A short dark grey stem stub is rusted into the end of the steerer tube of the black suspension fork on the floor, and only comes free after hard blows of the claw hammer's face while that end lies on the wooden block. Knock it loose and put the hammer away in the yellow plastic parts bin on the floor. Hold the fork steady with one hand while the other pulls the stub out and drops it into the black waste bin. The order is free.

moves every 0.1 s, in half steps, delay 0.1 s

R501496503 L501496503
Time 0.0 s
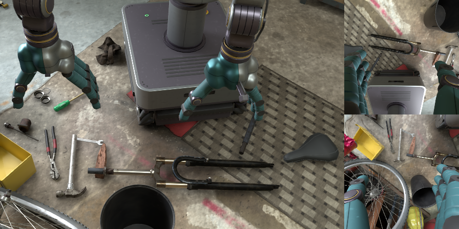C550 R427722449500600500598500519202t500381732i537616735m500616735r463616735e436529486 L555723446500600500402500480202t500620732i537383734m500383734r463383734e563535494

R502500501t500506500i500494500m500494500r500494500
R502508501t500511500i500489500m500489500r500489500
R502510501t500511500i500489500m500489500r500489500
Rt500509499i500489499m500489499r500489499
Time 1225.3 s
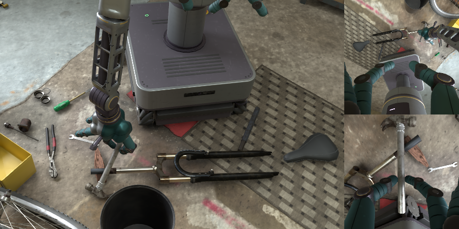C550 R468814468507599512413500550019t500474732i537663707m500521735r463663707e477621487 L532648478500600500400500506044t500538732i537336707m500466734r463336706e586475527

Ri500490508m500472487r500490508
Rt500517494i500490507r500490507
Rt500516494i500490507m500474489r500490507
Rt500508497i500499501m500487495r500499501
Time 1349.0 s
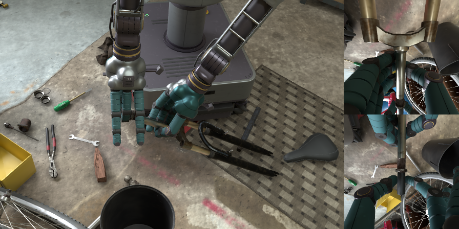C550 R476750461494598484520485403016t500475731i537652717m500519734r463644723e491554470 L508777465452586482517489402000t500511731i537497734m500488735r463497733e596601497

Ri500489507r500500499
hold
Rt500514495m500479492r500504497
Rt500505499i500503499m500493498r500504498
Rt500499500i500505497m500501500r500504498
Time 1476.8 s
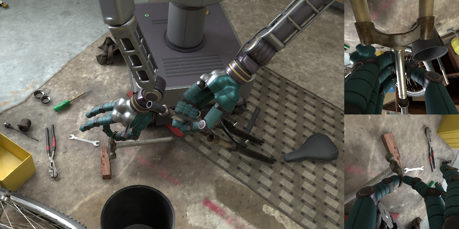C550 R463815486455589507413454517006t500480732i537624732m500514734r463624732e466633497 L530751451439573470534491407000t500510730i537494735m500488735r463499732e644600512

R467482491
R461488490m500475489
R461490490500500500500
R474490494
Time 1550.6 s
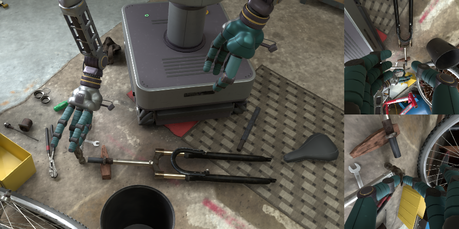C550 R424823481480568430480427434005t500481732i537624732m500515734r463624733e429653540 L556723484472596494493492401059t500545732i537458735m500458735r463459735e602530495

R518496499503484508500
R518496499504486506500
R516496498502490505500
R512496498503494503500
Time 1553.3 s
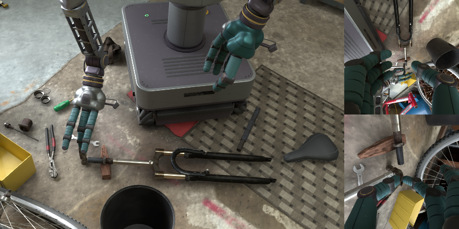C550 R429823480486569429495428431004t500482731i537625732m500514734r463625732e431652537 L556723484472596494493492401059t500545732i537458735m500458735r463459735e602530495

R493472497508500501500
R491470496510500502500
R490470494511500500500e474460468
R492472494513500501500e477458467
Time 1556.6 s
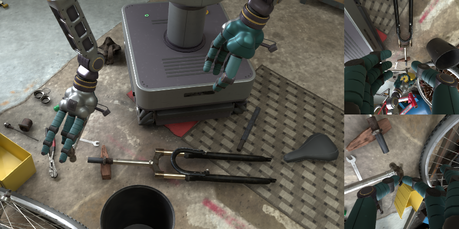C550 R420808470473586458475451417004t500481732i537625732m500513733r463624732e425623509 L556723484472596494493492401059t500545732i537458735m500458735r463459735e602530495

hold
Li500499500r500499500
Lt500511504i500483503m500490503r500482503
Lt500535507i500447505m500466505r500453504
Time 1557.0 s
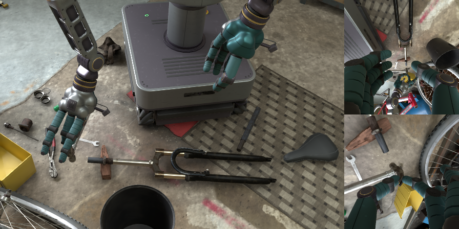C550 R420808470473586458475451417004t500481732i537625732m500513733r463624732e425623509 L556723484472596494493492401059t500545732i537458735m500458735r463458735e602530495

Lt500555505i500402487m500444503r500406489
Rt500521490m500477490 Lt500562498i500409478m500444498r500401473
Lt500543495i500431469m500460495r500437477
Lt500524494i500471482m500477495r500472483
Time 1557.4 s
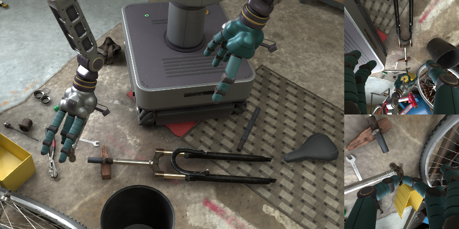C550 R420808470473586458475451417004t500481732i537625732m500514733r463624732e425623509 L556723484472596495493493400173t500601738i537360724m500400739r463359723e602530495

Lt500512496i500484487r500484488
Lt500509496i500493494
hold
R502492501502502501500 L499498502498502499500t500496499m500502500
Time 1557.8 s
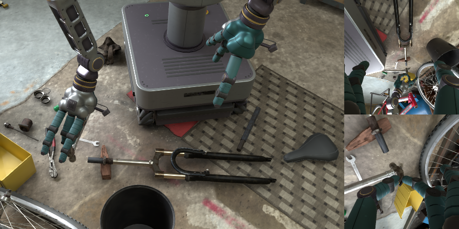C550 R420808470473586458475451417004t500481732i537625732m500514733r463624732e425623509 L556723484472596495493492401202t500618732i537337707m500384735r463337707e602530495

R503484499502510501500 L497504503494512500500t500488500m500508500
R504476495502518501500 L492512503492524499500t500487500m500511499
R504472491502522501500e510488480 L490518504488532497500t500490500m500510499
R505472489503524503500 L488518504489534495500t500493499m500510499
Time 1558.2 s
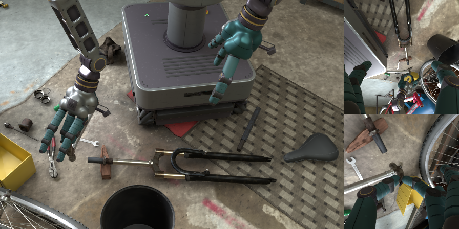C550 R421806470470586460468451419004t500481732i537625732m500514733r463624732e425622508 L555725484472596494482488402185t500607732i537336707m500394735r463337708e599531495

R505474489504524502500 L487518505487534495500t500494500m500512500
R506472490502524501500 L490518503487534495500t500494500m500512500
R505472489501524503500 L488520504486534497500t500493500m500512500
R507474492503524503500 L488518504486534497500t500493500m500512500
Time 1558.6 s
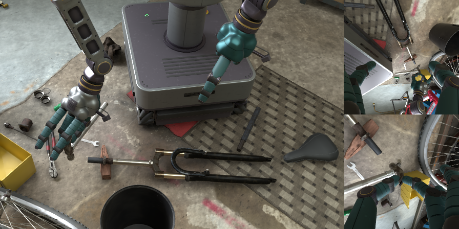C550 R421802468463587466454451425004t500481732i537625732m500514733r463624732e428618504 L553730485473596492458481411164t500600732i537336707m500408734r463337708e586534493

R508474490504522502500 L490518504487534495500t500493500m500512500
R508476490502522501500 L490518504487534495500t500492500m500512500
R508476490501524503500 L488518504487534495500t500492499m500512500
R511478494503524503500e515500489 L487520505489534495500t500491499m500512500e440530504
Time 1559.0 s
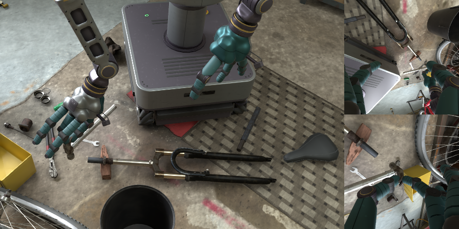C550 R423798466457586473443451434004t500481732i537625732m500514733r463624732e431616500 L550734485472596491437475427141t500592732i537336707m500422734r463337708e571539493

R514478493502522501500e515500491 L488520504489534495500t500491500m500512500e442530509
R512480492502522501500 L490520503486534497500t500491500m500512500e436532508
R513480490502522501500 L490518504486534497500t500490500m500512500e433534511
R514480493502524501500 L490518504486534497500t500489500m500512500e436536513
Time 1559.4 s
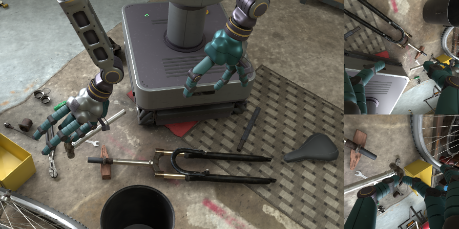C550 R425795465452586481433451444004t500481732i537625732m500514733r463624732e433615498 L548739486472595490420471448117t500582732i537336707m500437734r463337708e559544494

R517480496502524501500 L488518504486534497500t500489500m500512500
R519482495502522501500 L489520506487534495500t500490500m500512500
R521482496502520501500 L487520505487534495500t500490500m500512500
R525484497502518501500 L488520504487534495500t500488500m500512500
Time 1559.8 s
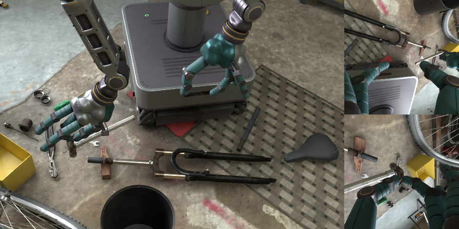C550 R428793464449586490425451455004t500481732i537625732m500514733r463624732e436615496 L545743486472595488409470472091t500570732i537336707m500451734r463337708e546551497

R530486501502518501500 L488520504486534497500t500488500m500512500
R536486502500516500500 L490518503486532497500t500488500m500510500
R540486503499514502500 L490518504488532497500t500488500m500505500
R545488506499512502500 L490518504488534497500t500488500m500503500
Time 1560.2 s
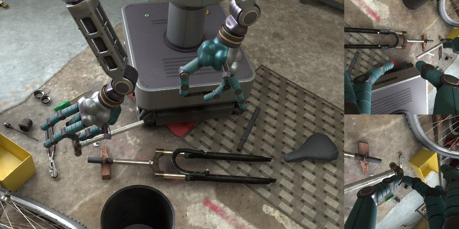C550 R434791465448585497420450465004t500481732i537625732m500514733r463624732e440615495 L543748487471595487405470498065t500557732i537336707m500464734r463337708e536558501

R549490507502512501500e524516499 L490520504487534495500t500488500
R547488506502512501500t500522490m500478491 L488520504486534497500t500488500
R546488504500510500500 L488518504486534497500t500488500
R548492504500506500500 L490520504486534497500t500498499i500502501m500505499r500499499
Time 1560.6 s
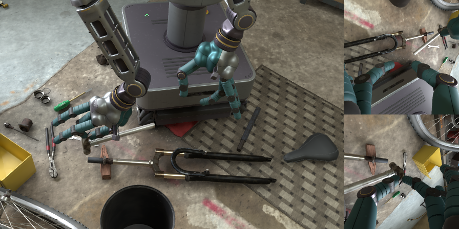C550 R444790466447585502418449472004t500481732i537625732m500514734r463624732e445617494 L541753487470594487407474525049t500543732i537336707m500466734r463337708e527566505

R549492507500504500500 L490520504486534497500t500494498i500506505m500514496r500503503
R545492506 L490518504486534497500t500497500i500499499m500500501r500498498
R537492504501502498500 L490520504487534495500t500495499i500501501m500503499r500499499e480534518
R529494503 L488518504487534495500t500500501i500497497m500492502r500497497e495524507
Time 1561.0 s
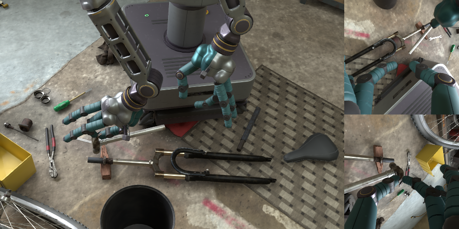C550 R453790467446584503418449475004t500481732i537625732m500514734r463624732e451619492 L538757488468594486416479550037t500538731i537338708m500472733r463338709e520574510

R516494502 L490520503488532497500t500499501e510518496
L491518505488532497500t500500501e513520495
L490520504488534497500r500499499e513518495
L488518504486534497500e516514492
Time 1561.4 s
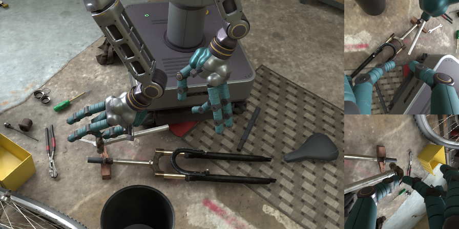C550 R456790467447585503418449475004t500481732i537625732m500514734r463624732e453620492 L536762488467593486431486571042t500537732i537336707m500467734r463336707e520578511

L488518504486534497500e516514492
L490518503488532497500e516518493
L490516503491530496500e519512490
L492514503491528496500e519510490
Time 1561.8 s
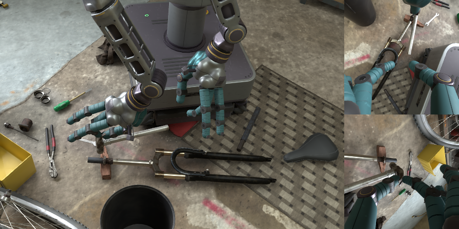C550 R456790467447585503418449475005t500481732i537625732m500514734r463624732e452620492 L533766488466593486450495587042t500537732i537336706m500467734r463336707e522582510

R502494501499500497500 L494510504493520497500e519510490
L497506503496514498500e516506492
L499500502498506499500
hold
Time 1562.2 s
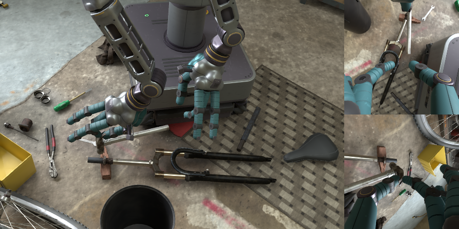C550 R456790467448585503417450475004t500481732i537625732m500514734r463624732e452619492 L532769489465593486463500593042t500537732i537336706m500467734r463336707e525583509

hold
hold
L486514503e519508490
L470532505501500498500t500497499i500503503m500504499r500503503e526520489
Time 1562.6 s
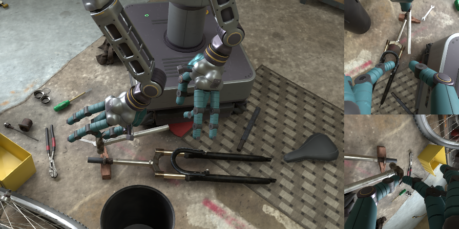C550 R456790467447585503417450475004t500481732i537625732m500514734r463624732e452619492 L532769489465593486463500593042t500537732i537336706m500467734r463336707e525583509

L458546507t500499500i500499500m500501500r500499500e516532498
L456546506t500498499i500501501m500503499r500501501e495538513
L456548506499500497500t500500501i500499499m500499501r500499499e488544519
L454548507499500497500r500498498e487544521
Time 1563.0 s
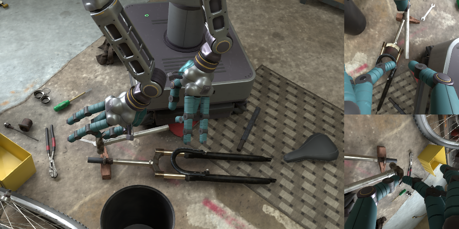C550 R456790467448585503417450475005t500481732i537625732m500514734r463624732e452619492 L524779490466593487463499593038t500535731i537337707m500469734r463338709e528588508

L459552505499500497500e498544516
Rt500523489m500479491 L465554505499500497500e519548506
L474552500e527548502
L483546499e524548505
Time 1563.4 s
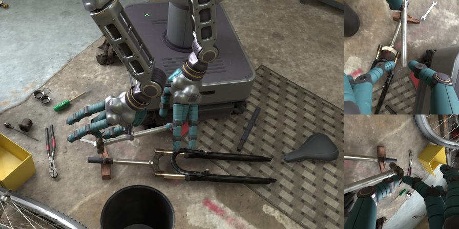C550 R456790467448585503417450475004t500481732i537625732m500514734r463624732e452619492 L516791491468594488464500593040t500536732i537336707m500467735r463338709e529597511

L489536500e530540500
L493524501e541528491
L496510498e529514492
L500500500500500500500e515508495
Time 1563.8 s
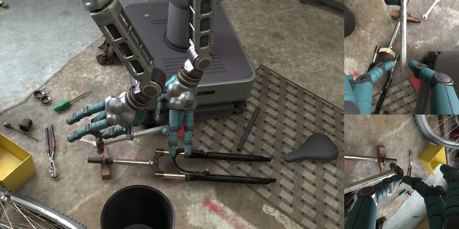C550 R456790467448585503417450475004t500481732i537625732m500514734r463624732e452619492 L513798490468594487464500593040t500536732i537336707m500467735r463338709e535605510

hold
hold
hold
L501504503t500498499m500502499r500498498e519510495
L500512506t500495498i500503503m500507498r500499499e539518490
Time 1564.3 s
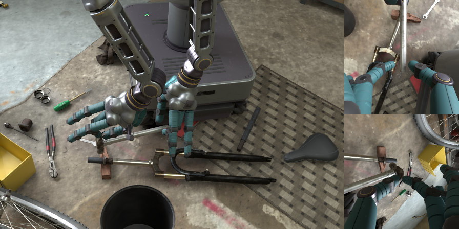C550 R456790467447585503417450475004t500481732i537625732m500514734r463624732e452619492 L513798490468594488464500593040t500536732i537336707m500467735r463338709e536605510

L500518506t500498499i500499500m500502499r500497497e557524487
L498518506t500496499i500503503m500505499r500499499e569526485
L501518503t500493499i500508507m500509498r500504503e578530484
L501516503t500492498i500513511m500511497r500509507e581530486
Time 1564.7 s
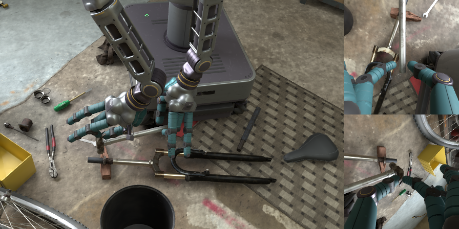C550 R456790467447585503417450475004t500481732i537625732m500514734r463624732e452619492 L513802491468594487464500593033t500533731i537336707m500471733r463340710e545609507

L502510501t500501501i500495495m500497502r500494494e569526489
L500504500i500494494r500487488e550518494
Lt500505502i500493494m500491503r500483486e531512498
hold
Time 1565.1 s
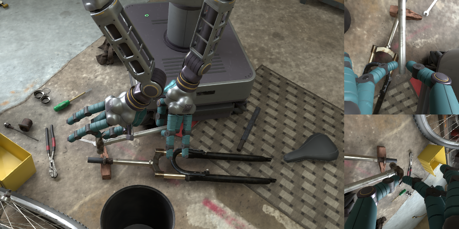C550 R456790467447585503417450475005t500481732i537625732m500514734r463624732e452619492 L513806491469594488464500593027t500530731i537344714m500474734r463346715e557613505

Li500496496r500494494
Li500494494
Lr500498498
R500490500 L501494503i500495496r500496496
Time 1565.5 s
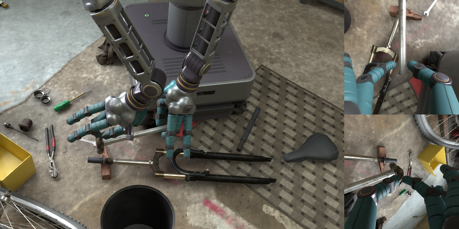C550 R456790467447585503417450475004t500481732i537625732m500514734r463624732e452619492 L513806491468594488464500593033t500532732i537346715m500470735r463340710e558613505

R500484500 L501490503r500496496
R502480501 L501488503r500494495
R502478501 L499488502i500494494
R502482501 L499490502i500494494r500494494
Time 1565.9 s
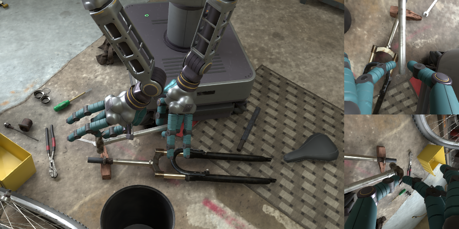C550 R456788467447585503417450475005t500481732i537625732m500514734r463624732e451618491 L513805491468594487464500593033t500532732i537343713m500470735r463341711e558612505

Li500494494r500498497
Li500496496r500498498
Lr500494495
Li500496497r500494494
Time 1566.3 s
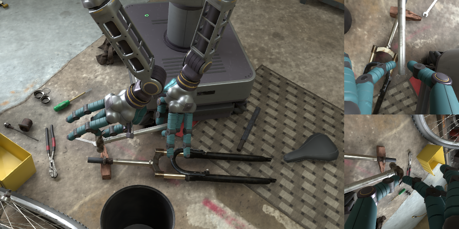C550 R456787467448585503417450475004t500481732i537625732m500514734r463624732e451617491 L513804491468594488464500593033t500532732i537343713m500470735r463341711e558611505

Li500491492r500497497
hold
Li500494494
Li500494494
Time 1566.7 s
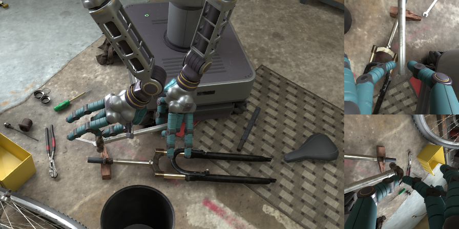C550 R456787467447585503417450475004t500481732i537625732m500514734r463624732e451617491 L513804491468594488464500593033t500532732i537341712m500470735r463336706e558611505

R502492501t500523488m500480492 Li500494494
Li500494494
Li500494494
hold
hold
